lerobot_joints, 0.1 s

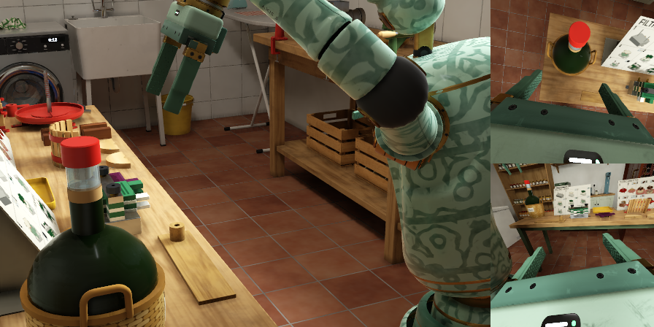R joints -27 27 57 128 -73 92 -106, 323 -344 137, 56 83 -7, 83 -55 13, 110. L joints 38 114 15 86 -135 136 -15, 397 601 408, 32 29 -90, 67 -74 0, 110. Torso joints 166. Base. Camera -58 1365 603, 38 -87 -32, -92 -40 -2
{"right_j1.pos": -27.2, "right_j2.pos": 26.6, "right_j3.pos": 57.1, "right_j4.pos": 128.5, "right_j5.pos": -72.5, "right_j6.pos": 91.9, "right_j7.pos": -105.6, "right_grip.pos": 100, "left_j1.pos": 38.5, "left_j2.pos": 113.9, "left_j3.pos": 14.9, "left_j4.pos": 85.8, "left_j5.pos": -135.1, "left_j6.pos": 136.2, "left_j7.pos": -14.9, "left_grip.pos": 100, "t1.pos": 165.8, "forward.pos": 0.0, "left.pos": 0.0, "turn_left.pos": 0.0}

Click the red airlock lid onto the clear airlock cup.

{"done": true}
